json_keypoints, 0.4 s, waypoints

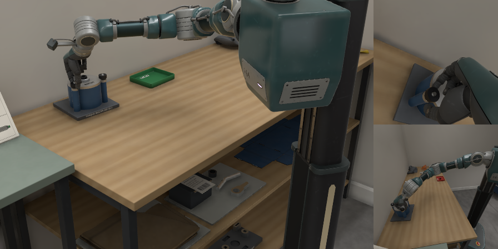R 478 -591 117, -1 0 -100, 32 -95 0, 18, tips 15 23 124, 15 70 125, 7 43 74, -10 40 66, -22 39 59. Base. Camera 515 959 731, -23 -86 -45, -97 26 1
{"arm": {"points": [478.4, -590.7, 236.9, 471.5, -572.8, 117.0, 483.7, -608.8, 116.9], "thumb": [15.4, 23.2, 124.1], "index": [14.9, 69.5, 124.8], "middle": [6.7, 43.0, 74.0], "ring": [-9.8, 40.1, 65.7], "little": [-21.6, 38.9, 59.5]}, "base": [0.0, 0.0, 0.000]}

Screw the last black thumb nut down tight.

{"arm": {"points": [478.1, -591.3, 236.8, 472.4, -575.6, 116.9, 482.9, -606.5, 116.8], "thumb": [14.4, 27.2, 124.1], "index": [14.8, 67.0, 124.8], "middle": [6.6, 42.6, 73.2], "ring": [-9.9, 41.0, 64.8], "little": [-20.9, 39.5, 59.7]}, "base": [-0.3, 0.2, 0.000]}
